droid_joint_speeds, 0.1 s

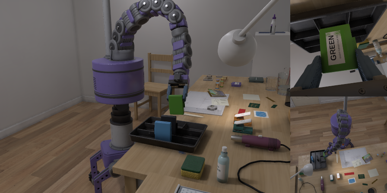R joints 67 18 -15 26 104 -11 -20, 166 -575 148, -43 -62 -66, 78 -62 8, 67. Torso joints 120. Base. Camera -306 -1607 498, 28 92 -29, 95 -30 -3

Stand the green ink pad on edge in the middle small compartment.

[-0.06, 0.03, 0.02, -0.01, -0.05, -0.03, -0.18, 0.39, 0.000, 0.000, 0.000, 0.00]
